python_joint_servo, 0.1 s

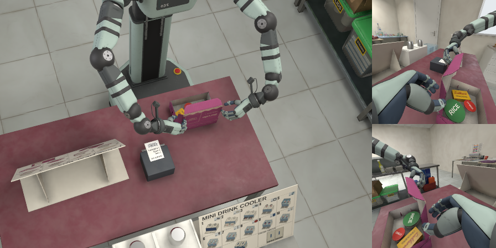R joints 85 34 58 62 4 -52 -46, 544 -102 153, -54 58 -61, 76 65 -5, 24, tips 12 21 105, 18 57 105, 4 58 106, -11 58 102. L joints 85 25 36 48 -37 -56 -16, 551 103 153, -56 -55 -61, -72 69 4, 24, tips 13 -21 105, 17 -58 105, 4 -58 105, -10 -57 102. Torso joints 817. Base. Camera 1289 -553 1876, -37 24 -90, 35 93 11
right.servo_j([1.482, 0.587, 1.020, 1.083, 0.062, -0.910, -0.804])
right.gripper.move(0.024)
right.move_thumb(0.012, 0.021, 0.105)
right.move_index(0.018, 0.057, 0.105)
right.move_middle(0.004, 0.058, 0.106)
right.move_ring(-0.011, 0.058, 0.102)
left.servo_j([1.492, 0.430, 0.631, 0.846, -0.649, -0.985, -0.273])
left.gripper.move(0.024)
left.move_thumb(0.013, -0.021, 0.105)
left.move_index(0.017, -0.058, 0.105)
left.move_middle(0.004, -0.058, 0.105)
left.move_ring(-0.010, -0.057, 0.102)
torso.move(0.817)
base.move(0.000, 0.000, 0.000)

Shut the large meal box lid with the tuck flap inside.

right.servo_j([1.488, 0.583, 1.022, 1.109, 0.068, -0.878, -0.791])
left.servo_j([1.483, 0.408, 0.642, 0.828, -0.644, -0.993, -0.272])
left.move_thumb(0.012, -0.021, 0.105)
